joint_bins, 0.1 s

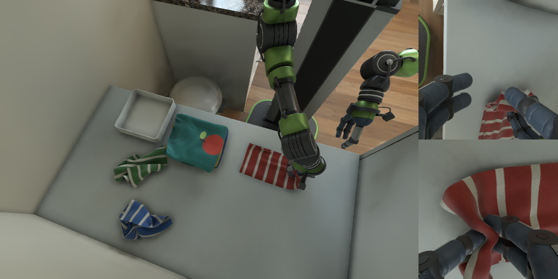R joints -32 5 81 35 -71 109, 425 58 35, 1 -4 -100, 9 -100 4, 0, tips 0 -10 144, 12 4 146, -12 3 146. L joints -65 -43 124 -66 -71 -89, 284 149 127, 42 6 -91, 90 14 42, 34, tips 0 26 145, 12 -25 147, -12 -25 147. Torso joints 768. Base. Camera 709 -109 831, -32 -20 -93, -43 90 -5

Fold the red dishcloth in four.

132 125 133 132 125 124 0 128 128 128 128 128 128 128 128 128 128 128 128 128 128 128 68 128 128 128 128 128 128 128 128 128 128 128 128 128
